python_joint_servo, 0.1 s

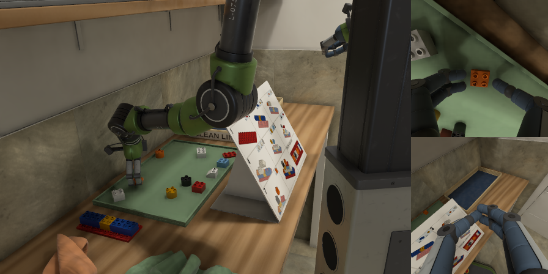R joints -2 -16 138 55 -80 67, 480 -86 371, 79 26 -56, 27 -96 -6, 0, tips 0 -4 145, 12 4 146, -12 5 146. L joints 51 3 76 36 -57 115, 395 523 15, 0 0 -100, 100 2 0, 41, tips 0 29 130, 12 -29 131, -12 -28 131. Torso joints 832. Base. Camera -579 347 544, 93 -4 -38, -6 -100 -4
right.servo_j([-0.031, -0.282, 2.410, 0.956, -1.392, 1.178])
right.gripper.move(0.000)
right.move_thumb(0.000, -0.004, 0.145)
right.move_index(0.012, 0.004, 0.146)
right.move_middle(-0.012, 0.005, 0.146)
left.servo_j([0.891, 0.054, 1.324, 0.633, -0.986, 2.014])
left.gripper.move(0.041)
left.move_thumb(0.000, 0.029, 0.130)
left.move_index(0.012, -0.029, 0.131)
left.move_middle(-0.012, -0.028, 0.131)
torso.move(0.832)
base.move(0.000, 0.000, 0.000)

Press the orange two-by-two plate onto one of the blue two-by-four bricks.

right.servo_j([-0.031, -0.282, 2.409, 0.956, -1.392, 1.178])
right.move_thumb(0.000, -0.003, 0.144)
right.move_middle(-0.012, 0.004, 0.146)
left.gripper.move(0.039)
left.move_thumb(0.000, 0.027, 0.130)
left.move_index(0.012, -0.027, 0.131)
left.move_middle(-0.012, -0.026, 0.131)
